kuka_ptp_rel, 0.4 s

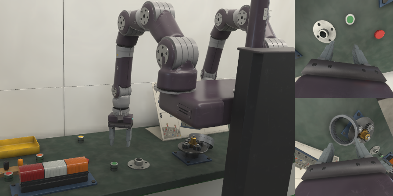R joints 6 44 39 82 25 27 -79, 402 -181 135, -15 20 -97, -75 61 24, 66. L joints 6 49 40 86 5 6 -45, 398 220 89, -1 -1 -100, 58 82 -2, 58. Torso joints 942. Base. Camera -812 741 638, 86 -45 -26, -45 -89 6

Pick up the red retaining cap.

R: PTP_REL {A1 5.74, A2 13.00, A3 -8.59, A4 -6.95, A5 0.20, A6 13.30, A7 -1.80}
L: PTP_REL {A1 11.58, A2 6.46, A3 -6.81, A4 -4.79, A5 0.26, A6 5.07, A7 3.21}
SET_torso({t1 -3.4})
